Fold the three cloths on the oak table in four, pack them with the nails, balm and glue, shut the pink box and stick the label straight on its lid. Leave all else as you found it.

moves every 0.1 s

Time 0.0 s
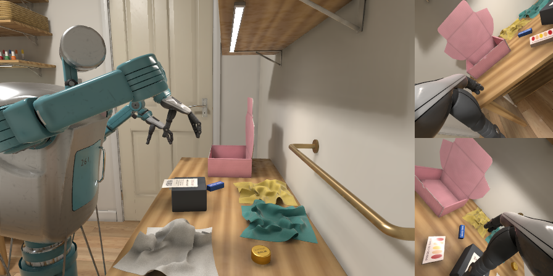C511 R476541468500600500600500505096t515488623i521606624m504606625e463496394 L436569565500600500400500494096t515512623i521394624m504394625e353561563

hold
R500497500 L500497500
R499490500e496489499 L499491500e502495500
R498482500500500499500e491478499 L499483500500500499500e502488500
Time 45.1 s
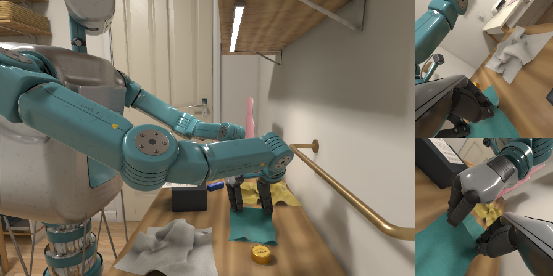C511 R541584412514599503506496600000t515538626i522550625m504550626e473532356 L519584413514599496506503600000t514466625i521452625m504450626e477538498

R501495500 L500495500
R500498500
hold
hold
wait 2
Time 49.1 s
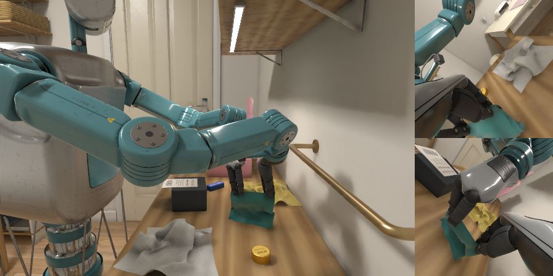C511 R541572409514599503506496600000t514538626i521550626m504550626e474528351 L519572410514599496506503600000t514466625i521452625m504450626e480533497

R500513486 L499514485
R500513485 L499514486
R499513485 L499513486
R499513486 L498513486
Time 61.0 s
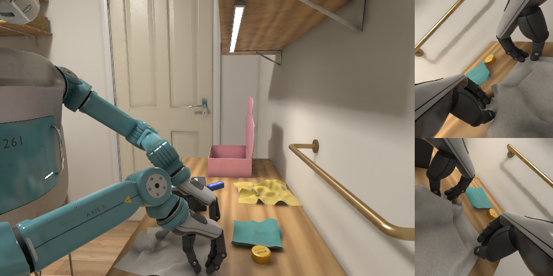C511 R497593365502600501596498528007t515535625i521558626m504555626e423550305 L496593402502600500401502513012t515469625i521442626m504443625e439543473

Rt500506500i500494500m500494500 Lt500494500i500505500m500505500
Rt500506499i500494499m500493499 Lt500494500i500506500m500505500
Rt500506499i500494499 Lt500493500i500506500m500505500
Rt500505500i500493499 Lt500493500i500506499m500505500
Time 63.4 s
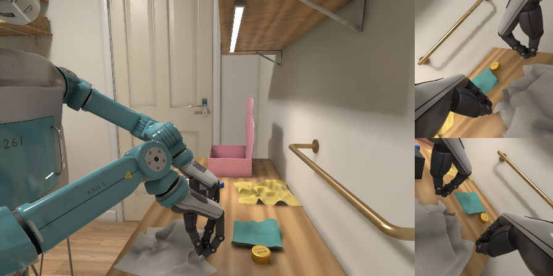C511 R497582364501600501597499524000t513540625i521549625m504549626e425547304 L497582404500600500402500520000t514459625i521449626m504450625e442537477

R500491499t502504499i500501500 L502491502t501497499
R500494499499501501500 L502493502t501497499i500501500
L501497501500501500500t501497499
R500499500t502504499 Lt501497499i500502499m500501500
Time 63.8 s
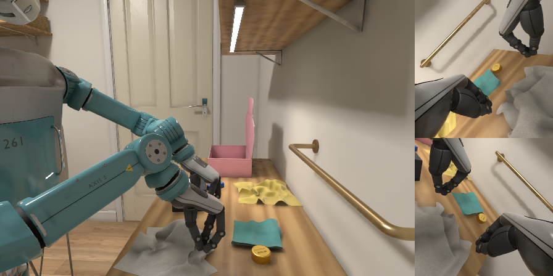C511 R497579363500600500597500523000t513540625i521548625m504550625e426546304 L498579405500600500402500522000t514458625i522449626m504450625e443536477

Ri501501500 Lt501497499
Rt502504499 Lt501496499
Rt501503499i501502500 Li499502499
Rt501502499
hold
hold
Rt501503499
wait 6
Lt501497498
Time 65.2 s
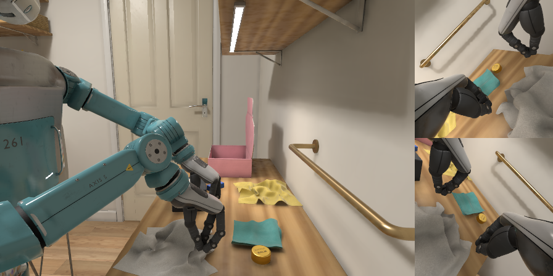C511 R497579363500600500597500523000t513540625i521548625m504550625e426546304 L497579405500600500402500522000t514458625i521449625m504450626e443536477

hold
Li500502499m500501499
Lt501496499i500502499
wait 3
Rt501503499
Ri501503501
hold
Ri500503500
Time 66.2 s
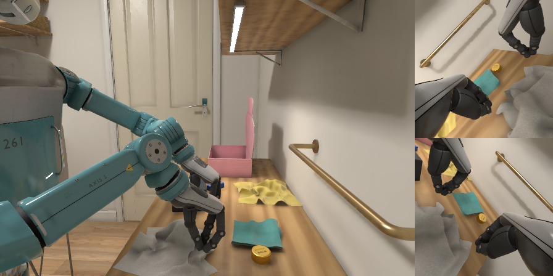C511 R497579363500600500597500523000t513540624i522548625m504550625e426546304 L497579405500600500402500522000t514458624i521449625m504450625e443536477

Rt501503499i500502500
Rm500499500
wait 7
Li500502500
hold
hold
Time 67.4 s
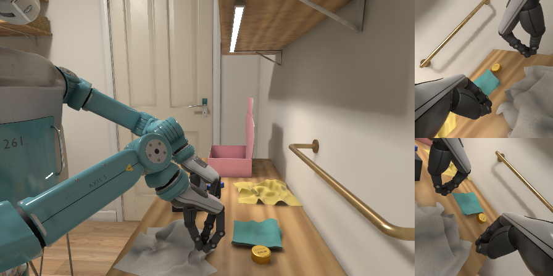C511 R497579363500600500597500523000t513540624i522548625m504550625e426546304 L497579405500600500402500522000t514458624i522449626m504450625e443536477

Lt501497499i500502499
hold
hold
R500501501t501503499 L499501499500499500500
R499502501500501499500t501496500i502512503m500506501 L498502498500498500500t501504500i500495501m500494501
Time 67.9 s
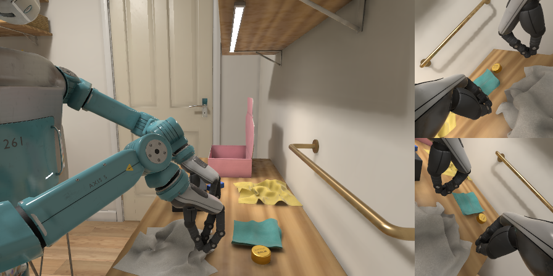C511 R497579363500600500597500523000t513540624i522548625m504550625e426546304 L497579405500600500402500521000t514458624i522449625m504450625e443536477

R497504502501502499500t501485500i502520502m500518502 L497503496500496500500t500516501i501484502m500483501
R496505503501502499500t501478500i501522501m500519500 L497504495500495499500t500524500i501477500m500479501
R497506503500502499500t500481500i500520499m500518499 L497506495500495499500i500480499m500485499
R497506503500502499500t500490500i499512499m500511499 L498507496500496499500i499489499m500489499
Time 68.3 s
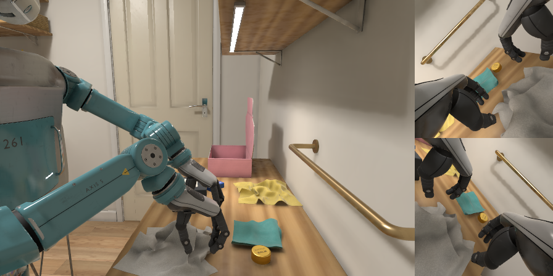C511 R496582365501600500598499520039t514519624i523573627m504572626e425548304 L496582403501600500401501515038t514480624i522426626m504429625e443538475

R498507502500502499500i499506499 L499507497500496499500t501504500
R498508501t501499500i499501499 L499508498500496499500
R499510501500501500500t501500500e498501500 L499510499500497500500
R500511500 L500511500t500499500i499501499
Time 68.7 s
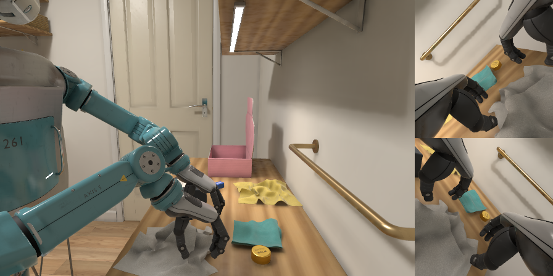C511 R495585365502600501598498518044t515517624i522576626m504575626e424549305 L496585402502600500400502510043t515482624i522424626m504424625e442540473

R501511500t501501500i499499500 L500512500t500499500
R500512500 L500512500
R500512500t500501500 L500512500
R500512500 L500511500
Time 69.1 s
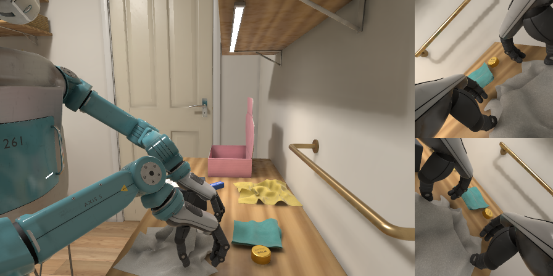C511 R496590365502600501598498518043t515518624i521575626m504575626e423550305 L496590402502600500400502510042t515482624i521425625m504424625e441542472

R500511500 L499511500
R500509500 L500509500
R500507500 L500507500e500500500
R500505500 L500504500
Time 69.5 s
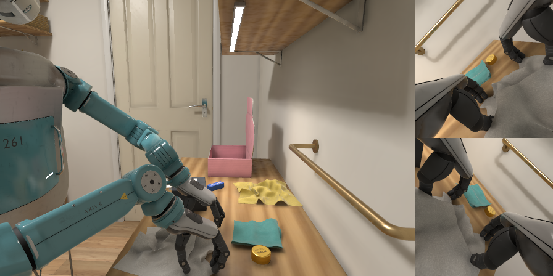C511 R496593365502600501598498518042t515518624i521575626m504575626e422551306 L496593402502600500400502510042t515482624i521425625m504424625e440543472

L500503500
hold
Lt501500500
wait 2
Rt500505500i500495500m500495500 Lt501495500i500504500m500505500
hold
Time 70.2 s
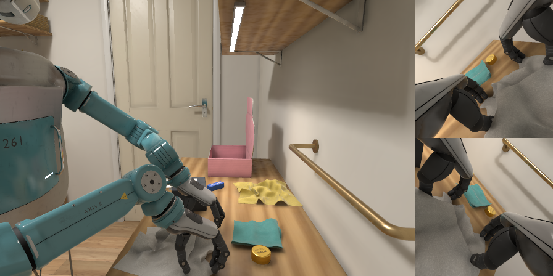C511 R495594365502600501598498518041t515518624i521574626m504574626e422551306 L496594402501600500400502510041t514482624i521426625m504425625e440543472

Ri500494500m500494500 Lm500505500
Rt500505500i500494500m500494500 Lt501495500i500503500m500505500
Ri500494500m500494500 Li500503500m500505500
Rt501505500i500494500m500494500 Lt500495500i500503500m500505500
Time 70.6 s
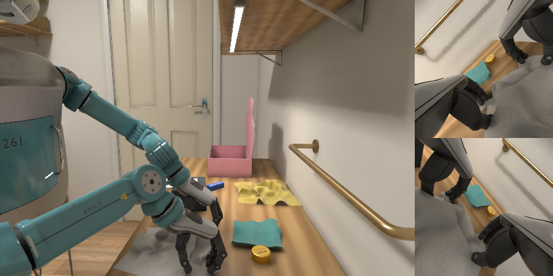C511 R495593365502600501598498518030t515522625i521567626m504567626e422551306 L495594402501600500400501510033t515479625i521430625m504432625e440543472

Rt501505500i500494500m500494500 Lt500495500i500503500m500505500
Rt501506500i500494500m500494500 Lt500494499i501503500m500505500
Rt500506500i500494500m500494500 Lt501494499i501503500m500505500
Rt500506500i500494500m500494500 Lt501494500i500503501m500505500
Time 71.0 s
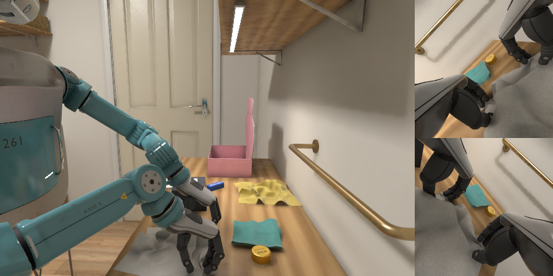C511 R495593365502600501598498518019t515526625i521559626m504560626e422551306 L496594402501600500400501510024t515475624i521434625m504438625e440543472

Rt500506500i500494500m500494500 Li500503500m500505500
Rt500507499i500493499m500494499 Lt500496500i500505500m500505500
Rt500507499i500493499m500494499 Lt500494500i500506500m500505500
Rt500507500i500494499m500494500 Lt500493500m500505500
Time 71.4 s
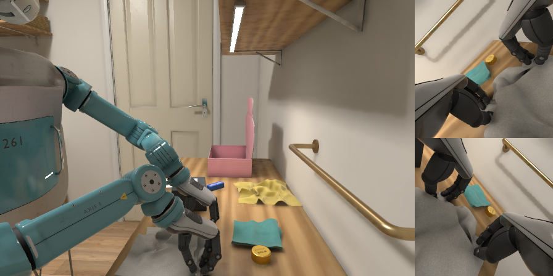C511 R495594365502600501598498518004t515533624i521551626m504552625e422551306 L496593402502600500400502510015t515472625i521439625m504445625e440543472

Rm500495500 Li500505500m500505500
Lt501492500i500506500m500505500
Rt501507498i500496499 Lt501492499i500506500m500506500
Rt501511497i499494498m501496498 Lt501491499i500506500
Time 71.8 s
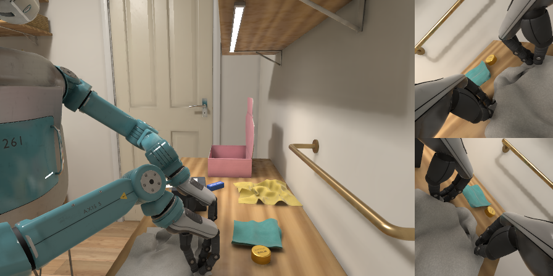C511 R496593365502600501598498518000t515535625i521548625m504549626e422551306 L495593402502600500400502510002t515466625i521445626m504451626e440543472

Rt501513496i499493497m501495498 Lt500491499i500506499
Li500507498
Lt500493498i499505498m501502499
Lt501489496i499508497m501504498
Lt501486495i499509496m501505497
Li499509497
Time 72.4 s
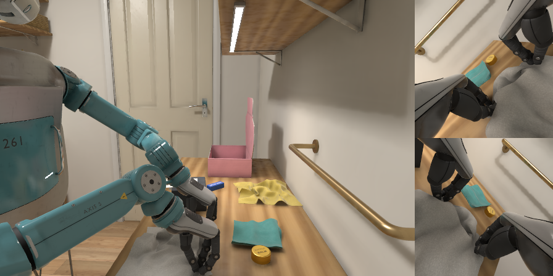C511 R496593365503600501598497518000t516536625i521545624m504548626e422551306 L496593402502600500400502510000t515464625i522449626m504452626e440543472

hold
hold
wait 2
R499501500 L500501501
R499499500 L500499501
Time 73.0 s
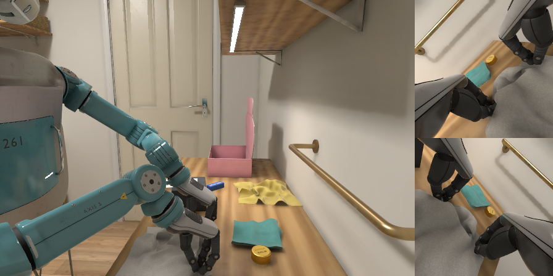C511 R496593365502600501598498518000t515537625i521545624m504548626e422551306 L496593402502600500400502510000t515464625i522450626m504452626e440543472

R500495499 L500495501
R500491499 L500491500
R500489500 L500489500
R500490500 L500490500
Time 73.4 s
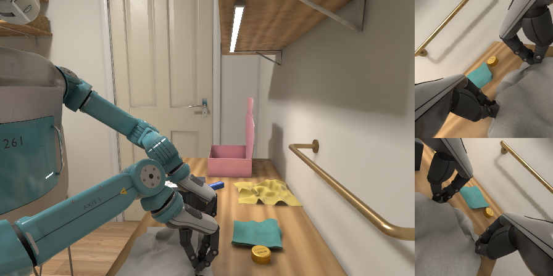C511 R495590365502600501598498518000t514538625i521546624m504546625e422551305 L496590402502600500400502510000t515464625i522450626m504452626e441542472

R500491500 L500490500
R500492500 L500492500
R500494500 L500494500
R500496500 L500496500
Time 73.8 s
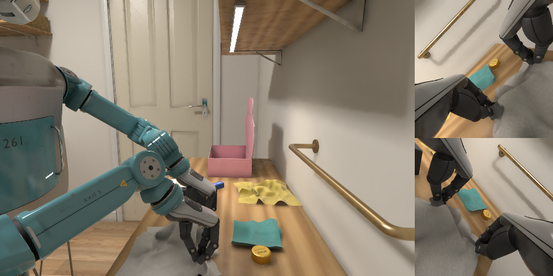C511 R495587365502600501598498518000t514538625i521546624m504546625e423550305 L496587402502600500400502510000t515464625i522450626m504452626e441541473

R500498500t502509497i500499499m500502499
Rt501504499i500502501m500504500
Rt501504499i500501500m500503500 L500500500
Rt501503499
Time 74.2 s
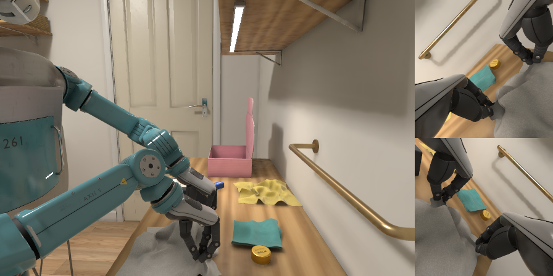C511 R495586365502600501598498518000t514540624i521550625m504549625e423549305 L496586402502600500400502510000t515464625i522450626m504452626e441540473

Rt501503499i500498499
Rt501503499
Ri500501500
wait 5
Ri501502500
Rt501503498
hold
Rt501503499
hold
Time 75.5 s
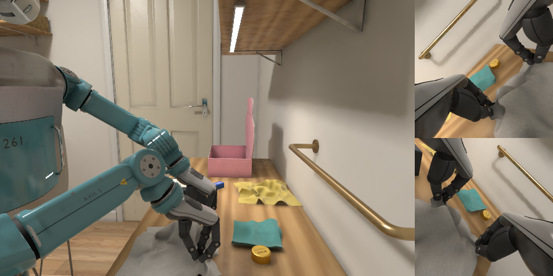C511 R495586365502600501598498518000t514538624i521547624m504549625e423549305 L496586402502600500400502510000t515464625i522450626m504452626e441540473

R501497500 L501497501
R501493499 L502494502500501500500
R501489498 L502489503500503500500
R502486497500501501500 L503486503500503500500
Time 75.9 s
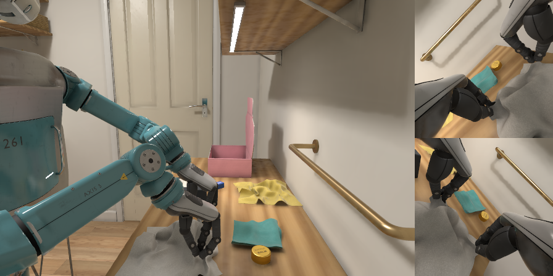C511 R496584365502600501598498518000t514538624i521547624m504549625e424549305 L496584403502600500401502512000t515464625i522450626m504452626e442539474

R503484498 L504484503500503501500
R503484498 L504484504500503501500
R503484498 L504484504500503501500e505488506
R503484497499501501500 L504484504500503501500
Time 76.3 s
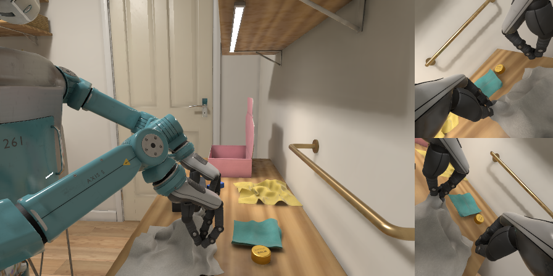C511 R497577364501600501598499517000t514538624i521547624m504549625e426546304 L498577404501600500401501516000t515464625i522450626m504452626e443535476

R503485497 L504484503500504501500
R503484498 L505484503
R503484498i500503500e507490498 L505484503500502500500
R504484498 L505484502500502500500
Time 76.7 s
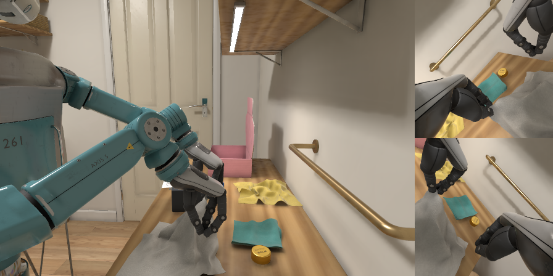C511 R498569363500600500599500516000t514538624i521547624m504549625e429543304 L500569406500600500402500520000t515464625i522450626m504452626e445532477

R504485498500501500500 L505484502500502500500
R504485498 L506485502500502500500
R504484498 L506484502500502500500
R504484498 L506484502500502500500
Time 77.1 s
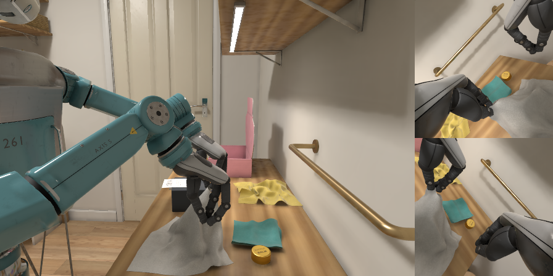C511 R500564362500600500599500516000t514538624i521547624m504549625e432540304 L502564406500600500403500523000t515464625i522450626m504452626e447528478

R505484498 L506484502500502500500
R505485498 L506485502500502500500
R505486498500501500500 L505487501
R504488498 L505488501500501500500
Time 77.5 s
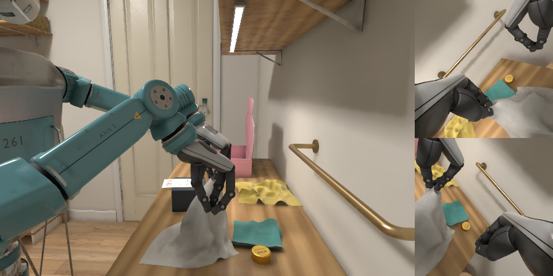C511 R502557361500600500599500515000t514538624i521547624m504549625e434536305 L504557407500600500403500526000t515464625i522450626m504452626e448525478

R503491499 L504490501500501500500
R502493499 L503493500500501500500
hold
R500499500 L501499500
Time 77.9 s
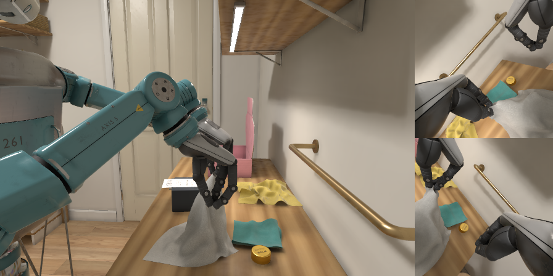C511 R503554361500600500599500515000t514538624i521547625m504549625e435535305 L506554407500600500404500527000t515464625i522450626m504452626e449523477

hold
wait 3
R501503502t500501499i501506501m500502500 L499503501t502482494i498510496m500506497
R501506504t500490501i502517503m499514502 L499506503t503470487i497518491m501510494
R501510507t500477500i503529502m500524501 L498510504t506458477i497527485m501514491
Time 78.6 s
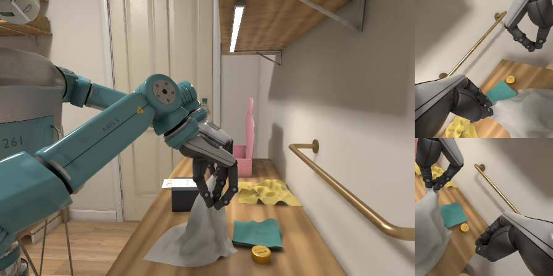C511 R503555361500600500599500515002t514536624i522551626m504554625e435535306 L505556408500600500404500527000t515464625i521450625m503453626e448524478

R502512508500499500500t501474500i500531501m500525500 L498513505t506457476m503514491
R502513509i499522498 L497516505i496528484
R502512510i498511498m500511499 L498515506
R502513510500499500500 L498514506
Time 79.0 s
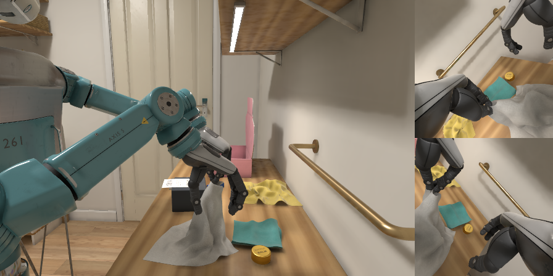C511 R504561365500600500599500516055t515511624i522582626m504579625e435537309 L505561410500600500404500527000t515461625i522450626m504454625e446527480

R502513509 L497514506e496503507
R502513509500499499500t500501500 L498514505
R502513510i500499499 L498515506
R501513510 L498515506
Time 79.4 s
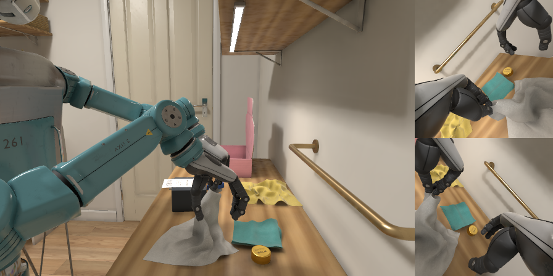C511 R504565369501600500599499517057t515511624i521583626m504582625e435540312 L504566412500600500404500527000t515461625i522450626m504454625e444529483

R502513509500499500500 L497515506
R502513509 L498514505
R502513509500499500500 L498514505
R502513510501499499500 L498514506
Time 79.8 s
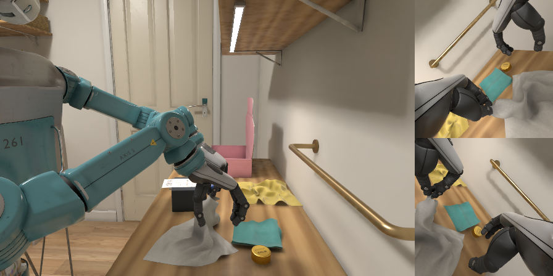C511 R505572373501600500598499518056t515511624i521582625m504582625e434541315 L503573415500600500404500527000t515461625i522450626m504454625e442531485

R502513509 L497515506
R501511508500499499500 L498513505
R501510507 L499511504
R501508506 L499509504
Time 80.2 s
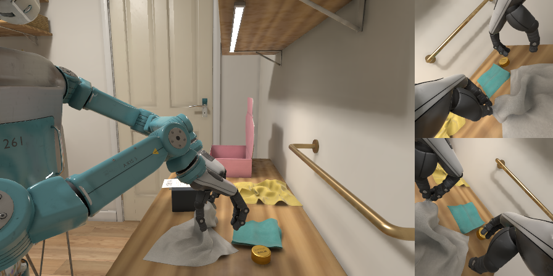C511 R506577377502600500598498519056t515511624i521582625m504582625e434543318 L502579417500600500404500527000t515461625i522450626m504454625e439534486

R501506504 L499506503
hold
hold
hold
R500502502t500503500i500499500
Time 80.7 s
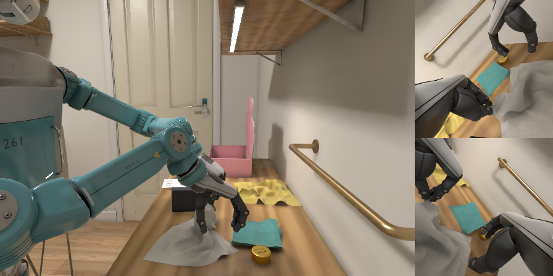C511 R506578378502600500598498519056t515511624i521582625m504582625e434543319 L502580418500600500404500527000t515461625i522450626m504454625e439534487

R500505503t501508500i500495500m500498500
R500509505t500503500i500498500m500499500
R500512506500501500500t500499500m500499500
R500513506500502500500m500499500e500501505
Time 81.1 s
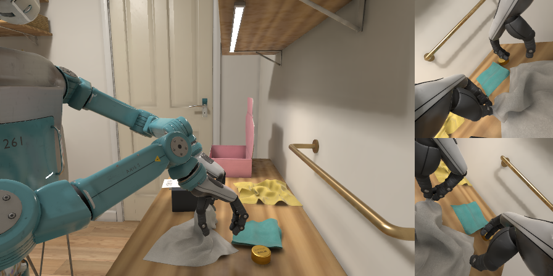C511 R506582380502600500598498519050t515515624i521579625m504581625e433545321 L502580418500600500404500527000t515461625i522450626m504454625e439534487

R500513505
R500513504500501500500
R500514503
R500514502500501500500
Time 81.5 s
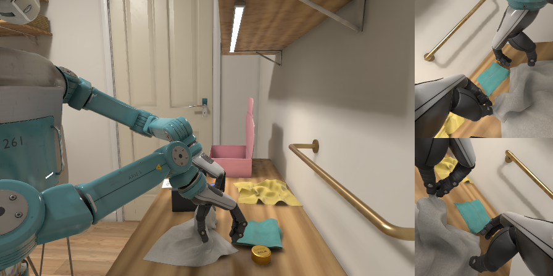C511 R506587381502600500598498517052t515513624i521580625m504580625e433545322 L502580418500600500404500527000t515461625i522450626m504454625e439534487

R499514500
R500513500
R500511500
R500508500
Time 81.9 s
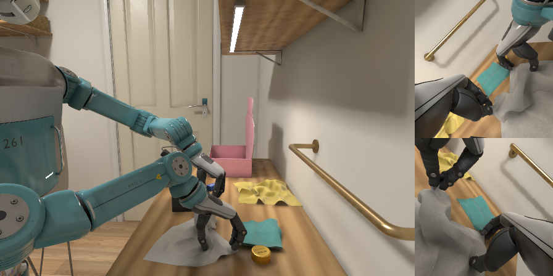C511 R506592381502600500599498517052t515513624i521580625m504580625e432547323 L502580418500600500404500527000t515461625i522450626m504454625e439534487

R500506500
hold
hold
hold
Rt500505500i500496500m500495500
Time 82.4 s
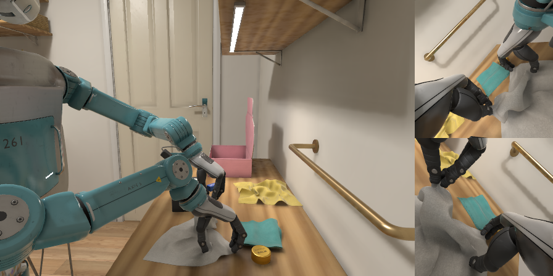C511 R506594382502600500599498517052t515513624i521580625m504580625e431547324 L502580418500600500404500527000t515461625i522450626m504454625e439534487

hold
Ri500496500m500495500
Rt501505500i500496500m500495500
Ri500496500m500495500
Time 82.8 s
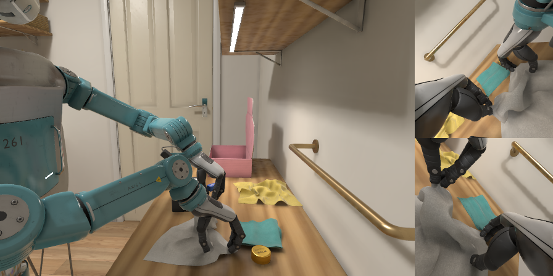C511 R506594382501600500599499517043t515517624i521575625m504574625e431547324 L502580418500600500404500527000t515461625i522450626m504454625e439534487

Ri500496500m500495500
Rt500504500i500496500m500495500
Rm500495500
R500502499t500504500i500497500m500495500
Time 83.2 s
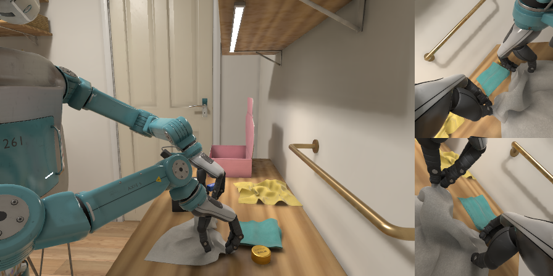C511 R506594382501600500599498517033t515521624i521570625m504567625e431547324 L502580418500600500404500527000t515461625i522450626m504454625e439534487

Rt500504500i500497500m500495500
Rt500504500i500497500m500495500
Rt500504500i500497500m500495500
Rt500504500i500497500m500495500
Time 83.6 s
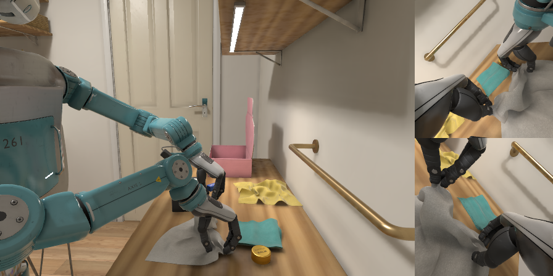C511 R506594382502600500599498517025t515524624i521566625m504560625e431547324 L502580418500600500404500527000t515461625i522450626m504454625e439534487

Rt500505500i500497500m500495500
Rt500505500i500497500m500495500
Rt500505500i500497500m500495500
Rt500505500i500497500m500495500
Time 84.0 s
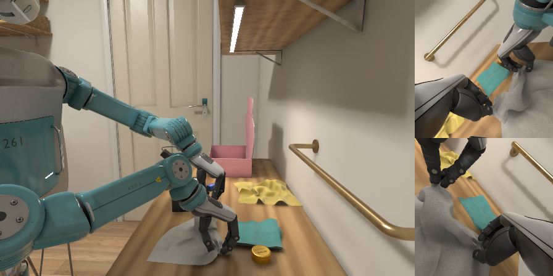C511 R506594382502600500599498517017t515527624i521563625m504555625e431547324 L502580418500600500404500527000t515461625i522450626m504454625e439534487

Rt500505500i500497500m500495500
Rt500505500i500496501m500495500
Rt500506500m500494500
Rt500506500i500495500
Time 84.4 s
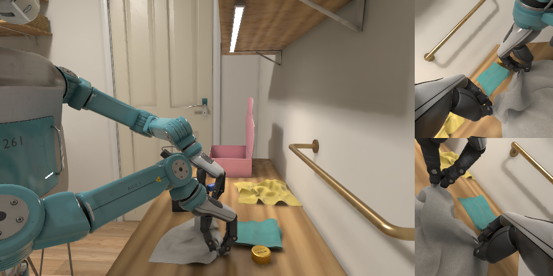C511 R506593382502600500599498517007t515532625i521558626m504549626e431547324 L502580418500600500404500527000t515461625i522450626m504454625e439534487

Rt500507499i500493499
Rt500503499i500493499m500499499
Ri500494500
Ri500494499
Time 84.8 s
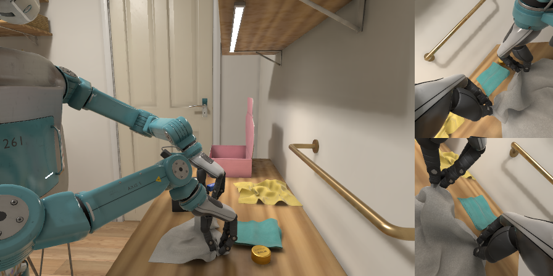C511 R506593382502600500599498517004t515532625i521553626m504549626e431547324 L502580418500600500404500527000t515461625i522450626m504454625e439534487

Ri500494498
Rt500508498i499497498m500497498
Rt501512497i499496498m501495498
Rt501513497i499495498
hold
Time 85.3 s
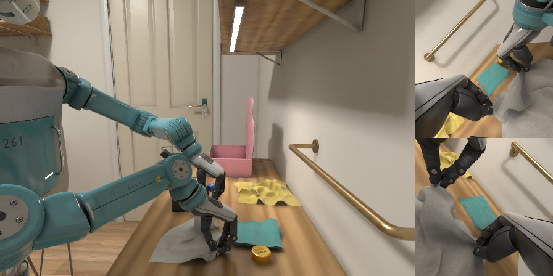C511 R506593381502600500599498517002t515533625i521550625m504549626e431547324 L502580418500600500404500527000t515461625i522450626m504454625e439534487

hold
hold
Rt500512496m500494497
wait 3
Rt500512497
Rt500514496i500494497
R500501500t502525491i499486494m501490495
R500500500t504537482i498478489m502486492
R500498500t504540478i496476486m502484490
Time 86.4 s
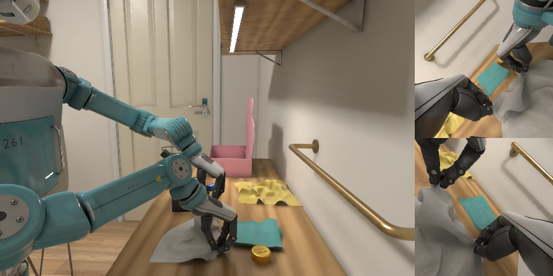C511 R506593382502600500599498517000t516535625i522549625m503546625e431547324 L502580418500600500404500527000t515461625i522450626m504454625e439534487

R499496500t504540478i496476486
R500493499t505540478i497475486m502487492
R500492499
R500493500t505540478i497474485
